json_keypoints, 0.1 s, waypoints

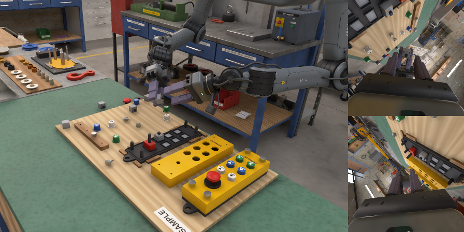R 489 -16 142, 55 71 -43, -62 0 -79, 23. L 456 30 166, 56 -71 -43, 61 0 79, 44. Base. Camera 986 750 565, -53 -71 -47, -81 58 5
{"right": {"points": [422.6, -101.5, 193.4, 502.1, -15.9, 158.8, 475.8, -15.8, 125.0]}, "left": {"points": [389.1, 115.1, 217.5, 475.6, 29.8, 191.3, 436.6, 29.7, 140.8]}, "base": [0.0, 0.0, 0.000]}

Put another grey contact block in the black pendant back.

{"right": {"points": [421.9, -102.4, 193.8, 494.4, -16.7, 150.1, 482.1, -16.7, 134.3]}, "left": {"points": [389.6, 114.5, 217.5, 476.0, 29.3, 191.4, 437.1, 29.1, 140.9]}, "base": [0.0, 0.1, 0.000]}
